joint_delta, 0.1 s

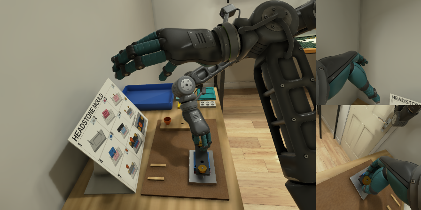R joints 45 46 -67 88 98 -72 -88, 446 -181 901, 1 0 -100, -44 90 0, 31, tips 15 23 125, 24 69 125, 6 69 125, -10 41 66. L joints 37 5 -48 121 -41 -95 81, 559 30 1296, 81 -15 -57, -52 -64 -57, 96, tips 15 12 123, 21 -106 124, 4 -106 125, -13 -107 122. Torso joints 559. Camera 465 371 1435, 18 -83 -53, -98 -14 -13

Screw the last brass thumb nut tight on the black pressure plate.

R559426452418495350299499t500499500m500500500r500500500 L499501500501500501501500 T501
